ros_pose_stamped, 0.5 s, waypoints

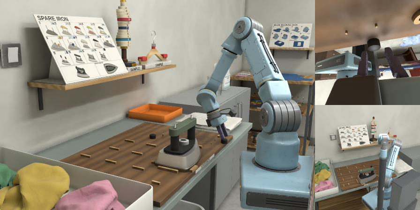R 259 -252 54, -40 13 -90, -28 -96 -2, 37. Base. Camera 223 1192 513, 22 -95 -22, -97 -23 0
pose: {position: {x: 0.2588, y: -0.2517, z: 0.0542}, orientation: {x: -0.967, y: 0.134, z: 0.215, w: 0.038}}
gripper: {position: 0.0371}
base: {forward: 0.0000, left: 0.0000, turn_left: 0.000}

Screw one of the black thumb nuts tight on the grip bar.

pose: {position: {x: 0.2592, y: -0.2525, z: 0.0344}, orientation: {x: -0.967, y: 0.135, z: 0.213, w: 0.035}}
gripper: {position: 0.0001}
